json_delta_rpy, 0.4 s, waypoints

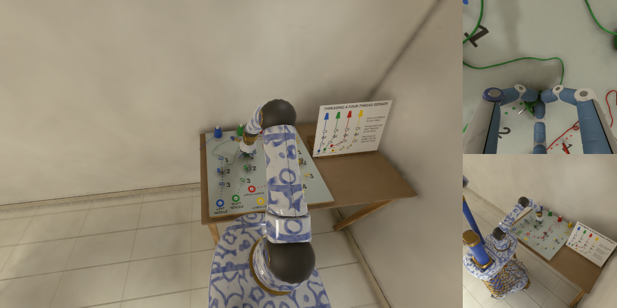R 623 -13 794, 22 0 -98, 50 -86 11, 9, tips 0 -13 133, 9 5 131, -12 6 133. Base. Head -6 51. Camera 15 142 1569, 62 -7 -78, -11 -99 0

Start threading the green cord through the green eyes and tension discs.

{"arm": {"position": {"x": 0.5, "y": 0.2, "z": -1.9}, "rotation": {"roll": 0.0, "pitch": 0.1, "yaw": 0.1}, "grip": 0.04, "thumb": {"thumb_x": 0.0, "thumb_y": 1.2, "thumb_z": -0.7}, "index": {"index_x": 0.6, "index_y": 0.7, "index_z": 0.0}, "middle": {"middle_x": 1.5, "middle_y": -2.5, "middle_z": -1.2}}, "base": {"forward": 0.1, "left": 0.0, "turn_left": 0.0}, "head": {"pan": 0.1, "tilt": 0.0}}
